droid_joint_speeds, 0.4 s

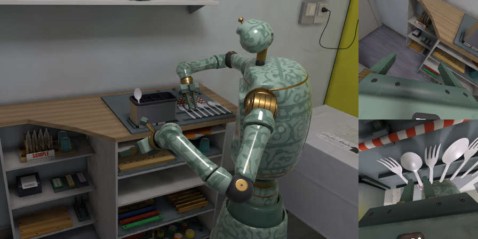R joints 84 72 -84 107 -92 102 -128, 375 -289 50, -37 48 -80, -80 -60 0, 24. L joints 18 52 -1 122 -138 69 160, 535 298 92, 71 -41 -57, -49 -87 1, 110. Torso joints 273. Base. Camera 228 1472 782, 11 -90 -42, -99 -15 7

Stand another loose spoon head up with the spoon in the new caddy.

[-0.08, -0.03, -0.03, -0.05, 0.00, -0.09, -0.03, 0.78, 0.00, 0.00, 0.00, 0.00, 0.00, 0.00, 0.00, 0.00, 0.000, 0.000, 0.000, 0.000]
